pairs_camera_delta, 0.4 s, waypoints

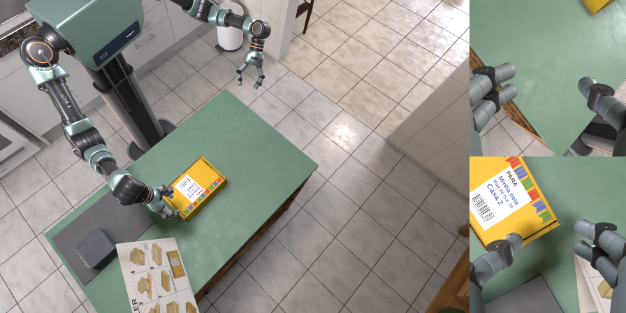R -233 177 1053, 36 33 87, 32 84 -45, 49, tips 0 -33 146, 12 33 147, -12 33 147. L 63 -336 1314, -21 90 37, -95 -10 -31, 59, tips 0 39 146, 12 -38 146, -12 -38 147. Base. Camera 1251, -1 -41 -91

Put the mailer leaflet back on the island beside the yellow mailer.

R: position x=-31 y=+47 z=-82 rotation rx=+2.9 ry=+25.2 rz=+13.3 grip=+1 thumb thumb_x=+0 thumb_y=-1 thumb_z=+0 index index_x=+0 index_y=+0 index_z=+0 middle middle_x=+0 middle_y=+0 middle_z=+0 | L: position x=+0 y=+0 z=+0 grip=-1 thumb thumb_x=+0 thumb_y=+0 thumb_z=+0 index index_x=+0 index_y=-1 index_z=+0 middle middle_x=+0 middle_y=+0 middle_z=+0 | base forward=+0 left=+0 turn_left=+0.0
